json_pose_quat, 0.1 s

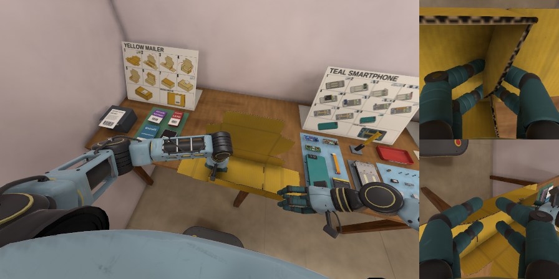R 297 -196 103, 2 68 -74, 3 74 68, 15, tips 19 -15 131, 19 16 131, -19 17 132, -19 -16 131. L 414 55 15, 15 8 -99, 4 100 8, 0, tips 19 3 129, 19 -11 128, -19 -5 127, -19 10 129. Base. Head 12 55. Camera 126 22 629, 56 11 -82, 21 -98 0
{"right": {"position": [0.297, -0.196, 0.103], "rotation": [0.003, 0.017, 0.931, 0.363], "gripper": 0.015, "thumb": [0.019, -0.015, 0.131], "index": [0.019, 0.016, 0.131], "middle": [-0.019, 0.017, 0.132], "ring": [-0.019, -0.016, 0.131]}, "left": {"position": [0.414, 0.055, 0.015], "rotation": [0.073, 0.023, 0.996, 0.040], "gripper": 0.000, "thumb": [0.019, 0.003, 0.129], "index": [0.019, -0.011, 0.128], "middle": [-0.019, -0.005, 0.127], "ring": [-0.019, 0.010, 0.129]}, "base": [0.000, 0.000, 0.000], "head": [0.209, 0.959]}

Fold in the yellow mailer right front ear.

{"right": {"position": [0.287, -0.214, 0.057], "rotation": [0.011, 0.023, 0.910, 0.413], "gripper": 0.010, "thumb": [0.019, -0.014, 0.130], "index": [0.019, 0.015, 0.130], "middle": [-0.019, 0.015, 0.131], "ring": [-0.019, -0.014, 0.130]}, "left": {"position": [0.415, 0.055, 0.001], "rotation": [0.084, 0.020, 0.995, 0.041], "thumb": [0.018, -0.002, 0.129], "index": [0.019, -0.004, 0.125], "middle": [-0.019, 0.003, 0.123], "ring": [-0.019, -0.001, 0.124]}}
